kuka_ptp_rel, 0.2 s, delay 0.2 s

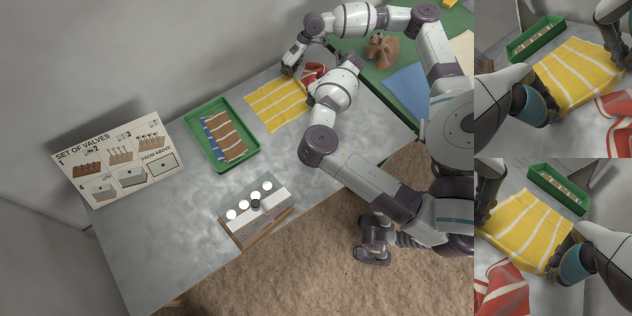R joints 114 79 -81 95 110 -59 -40, 711 -488 37, -1 -1 -100, 65 76 -1, 0, tips 20 48 154, 30 59 154, 6 61 154. L joints 129 -18 -97 87 68 -109 141, 577 -361 36, 3 -5 -100, -79 -62 1, 0, tips 20 -47 154, 28 -65 156, 5 -61 154. Torso joints 290. Base. Camera 611 542 1268, 17 -39 -91, -96 -27 -6

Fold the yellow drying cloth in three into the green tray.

R: PTP_REL {A1 -0.10, A2 0.03, A3 -0.01, A4 -0.01, A5 0.04, A6 0.07, A7 -0.09}
R: GRIP(0.2)
R: SET_thumb({thumb_x -2.3, thumb_y -23.6, thumb_z 8.6})
R: SET_index({index_x 1.0, index_y 21.4, index_z 7.3})
R: SET_middle({middle_x -1.0, middle_y 16.3, middle_z 3.7})
L: PTP_REL {A1 -0.11, A2 -0.10, A3 -0.09, A4 -0.16, A5 -0.08, A6 0.07, A7 -0.02}
L: GRIP(0.3)
L: SET_thumb({thumb_x -2.2, thumb_y 24.3, thumb_z 8.7})
L: SET_index({index_x 0.6, index_y -21.1, index_z 6.8})
L: SET_middle({middle_x -0.4, middle_y -16.5, middle_z 3.4})
